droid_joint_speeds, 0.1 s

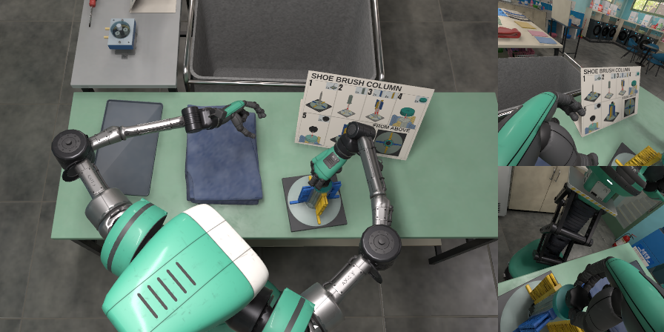R joints 97 25 -102 62 129 -101 -118, 483 -120 231, 1 -1 -100, -91 41 -1, 29, tips 14 25 124, 24 69 125, 6 68 124, -10 40 63, -21 39 57. L joints 82 74 -87 118 68 -27 83, 515 143 291, 13 -76 -63, -99 -17 0, 60, tips 15 -9 124, 24 -84 125, 6 -84 125, -10 -40 66, -22 -39 60. Torso joints 330. Base. Camera -36 -137 1531, 32 17 -93, 50 -86 1

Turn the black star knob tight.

[-0.02, 0.78, 0.13, 0.89, 0.02, 1.22, 1.75, 0.86, 0.001, 0.012, -0.014, 0.000, 0.000, 0.000, 0.001, -0.011, -0.004, 0.000, 0.000, 0.000, 0.000, 0.000, 0.000, 0.00, 0.00, 0.00, -0.01, 0.03, 0.01, -0.03, 0.37, 0.000, 0.000, 0.000, 0.000, 0.000, 0.000, 0.000, 0.000, 0.000, 0.000, 0.000, 0.000, 0.000, 0.000, 0.000, -0.001, 0.000, 0.000, 0.00]
